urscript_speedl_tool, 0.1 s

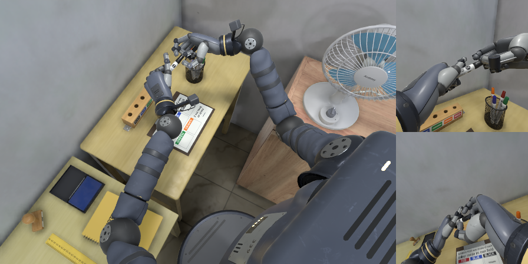R -39 604 530, -73 41 -54, -61 -7 79, 14, tips 18 27 107, 17 67 107, 6 44 71, -10 40 66, -21 39 60. L -73 679 548, 21 51 84, 64 57 -51, 0, tips 62 -95 83, 22 -42 66, 5 -47 62, -13 -44 55, -29 -45 53. Base. Camera 869, 3 90 44, 100 -4 0

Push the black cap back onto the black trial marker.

speedl(in_tool([0.006, 0.003, -0.039, 0.00, 0.00, 0.00]), a=5) # right
rq_move(221) # right
set_thumb([0.000, 0.000, 0.000]) # right
set_index([0.000, 0.000, 0.000]) # right
set_middle([0.002, -0.003, 0.013]) # right
set_ring([0.000, 0.000, 0.000]) # right
set_little([0.000, 0.000, 0.000]) # right
speedl(in_tool([-0.033, 0.004, -0.017, 0.00, 0.00, 0.00]), a=5) # left
rq_move(255) # left
set_thumb([0.000, 0.000, 0.000]) # left
set_index([0.000, 0.000, 0.000]) # left
set_middle([0.000, 0.000, 0.000]) # left
set_ring([0.000, 0.000, 0.000]) # left
set_little([0.000, 0.000, 0.000]) # left
set_base([0.000, 0.000, 0.00])
